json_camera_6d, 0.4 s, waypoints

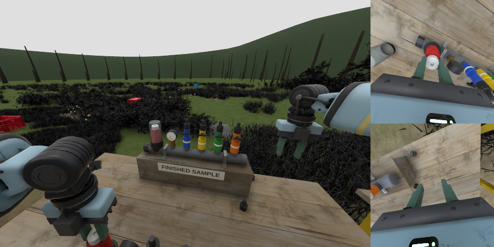R 382 109 458, 1 93 37, 95 11 -30, 45. L -214 261 295, -1 93 37, 100 0 1, 29. Base. Camera 501, 0 -93 -37
{"right": {"position": [0.382, 0.109, 0.458], "rotation": [0.321, -0.351, 0.880, 0.947, 0.107, -0.303], "gripper": 0.045}, "left": {"position": [-0.214, 0.261, 0.295], "rotation": [-0.011, -0.368, 0.930, 1.000, 0.002, 0.012], "gripper": 0.029}, "base": [0.000, 0.000, 0.000]}

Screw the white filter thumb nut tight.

{"right": {"position": [0.381, 0.110, 0.458], "rotation": [0.321, -0.350, 0.880, 0.947, 0.107, -0.303], "gripper": 0.045}, "left": {"position": [-0.214, 0.261, 0.295], "rotation": [0.792, -0.229, 0.566, 0.611, 0.293, -0.736], "gripper": 0.023}, "base": [0.000, 0.000, 0.000]}
